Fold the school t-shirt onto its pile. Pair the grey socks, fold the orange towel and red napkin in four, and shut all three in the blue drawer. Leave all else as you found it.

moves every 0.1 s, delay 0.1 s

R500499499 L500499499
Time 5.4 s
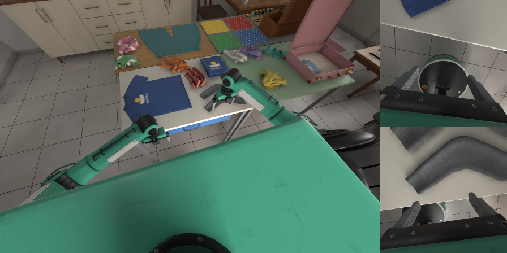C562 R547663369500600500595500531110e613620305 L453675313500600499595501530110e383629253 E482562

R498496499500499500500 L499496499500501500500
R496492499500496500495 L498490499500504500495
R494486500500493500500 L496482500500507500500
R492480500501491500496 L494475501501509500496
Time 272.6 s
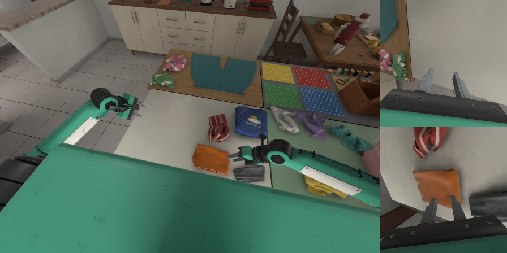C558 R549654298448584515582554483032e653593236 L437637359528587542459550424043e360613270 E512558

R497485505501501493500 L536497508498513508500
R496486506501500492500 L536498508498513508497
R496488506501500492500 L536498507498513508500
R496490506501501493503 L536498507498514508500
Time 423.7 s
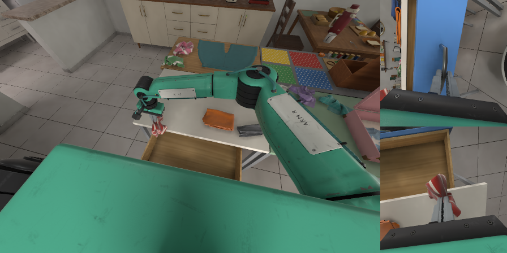C559 R451639340491600502403491521002e545564320 L492698273532546583484589456011e398644269 E512558

R492505477
R493507477
R494508478
R494509478
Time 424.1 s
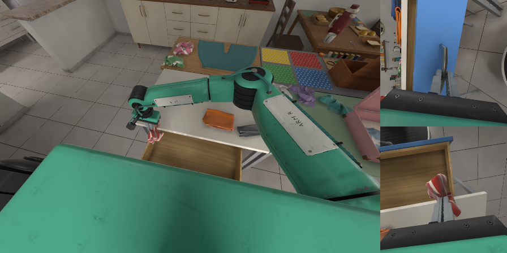C559 R447642330491600502403491521002e542566320 L492698273532546583484589456011e398644269 E512558

R494511479
R494513480
R494514482
R496517485
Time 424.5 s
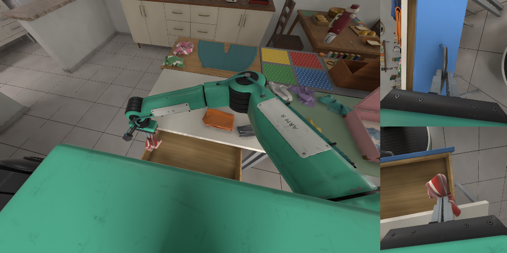C558 R444648322491600502403491521002e539569319 L492698273532546583484589456011e398644269 E512558

R497520489e495521495
R498522492e497528494
R499522494e497524494 L501500497
R500519496e497517495
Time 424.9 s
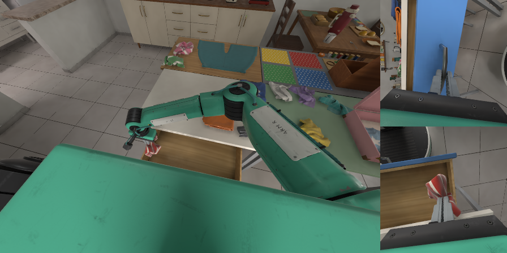C558 R443658317491600502403491521002e537579316 L492698273532546583484589456011e398644269 E512558

R500516497e498517495
R501512498e500518495
R501508498e501515496
R501503499e500507498
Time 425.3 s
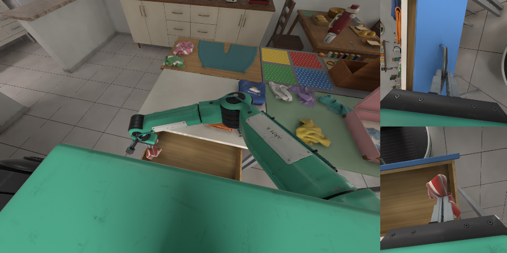C558 R443664317491600502403491521002e538586314 L492699273532546583484589456011e398644269 E512558

Re499503499
hold
hold
hold
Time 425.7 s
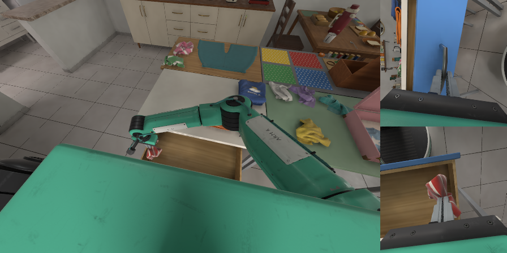C558 R443665317491600502403491521002e538586314 L492698273532546583484589456011e398644269 E512558

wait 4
Re502513496
Re504527491
Re504530489
Re502528488
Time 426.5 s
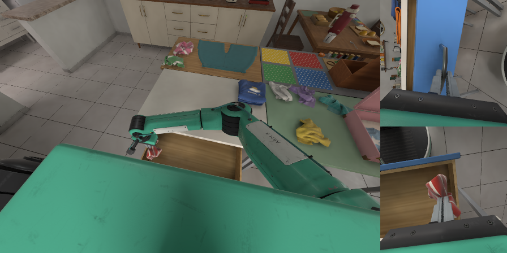C558 R442665317491600502403491521002e539595311 L492698273532546583484589456011e398644269 E512558

R501501499e501521490
R501503499e499511494
R500504499e498505497
R499505500
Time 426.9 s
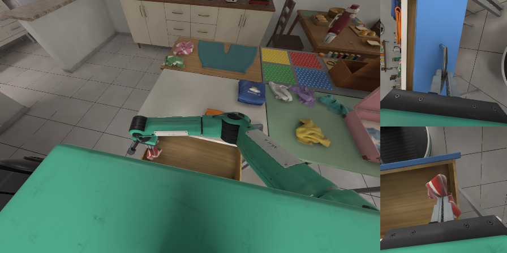C558 R442666317491600502403491521002e540601309 L492699273532546583484589456011e398644269 E512558

R499508500
R500510500
R500512499501500501500
R500512499501500502500
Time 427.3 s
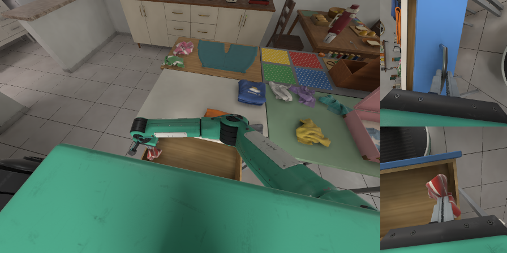C558 R442670317491600502403491521002e539603307 L492698273532546583484589456011e398644269 E512558

R501512500501500502500
R502511500501500502500 L501500497
R503511498501500503500
R506509497501500504500
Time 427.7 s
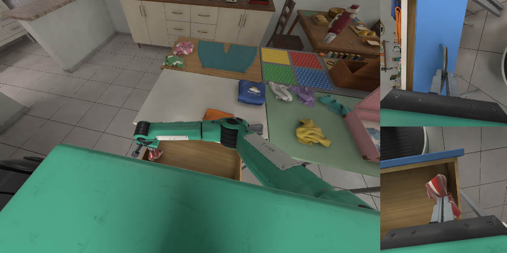C558 R442677317487599503403487521002e541606306 L492698273532546583484589456011e398644269 E512558

R508508498501500505500
R510507498501500505500
R510506497501500505500
R510506496501500505500
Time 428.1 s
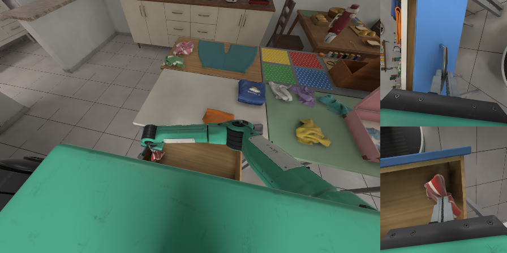C558 R446680317480598505404479520002e548609305 L492698273532546583484589456011e398644269 E512558

R510506496501500505500
R510506497501500505500
R510506498501500506500
R510506497501500506500
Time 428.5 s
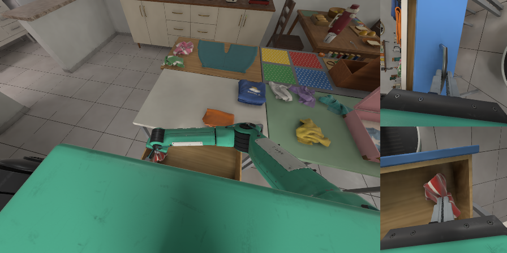C558 R450683316472596506406471520002e557613304 L492698273532546583484589456011e398644269 E512558

R510506497501500506500
R510506497502500506500
R510506497502500506500
R510506497501500505500
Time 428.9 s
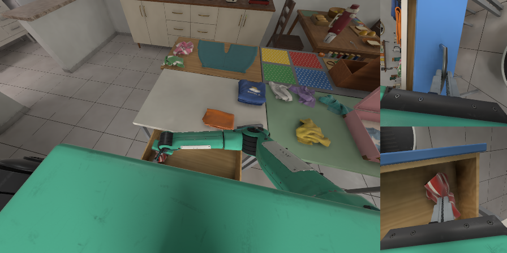C558 R454686315465593508409464519002e563615302 L492698273532546583484589456011e397644269 E512558

R510506497501500505500
R510506497501500505500
R510506497501500505500
R509506497502500505500
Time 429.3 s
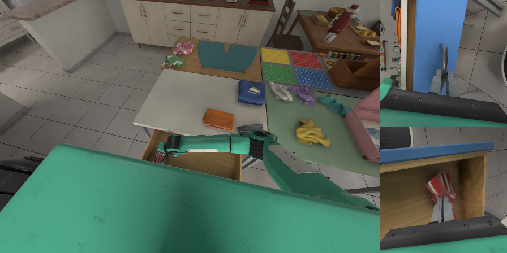C558 R458689314457590509412456519002e572619298 L492698273532546583484589456011e397644269 E512558

R510507497502500505500
R510507497501500505500e515504494
R510506497501500505500e515503494
R510506497501500505500e514504493
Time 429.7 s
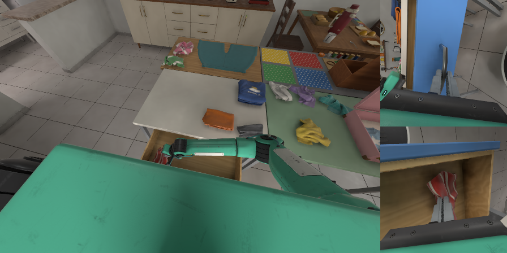C558 R462692313451587511415450518002e577621296 L492698273532546583484589456011e397643269 E512558

R509506497501500505500
R509507497501500504500
R509507497501500504500
R510507497501500504500
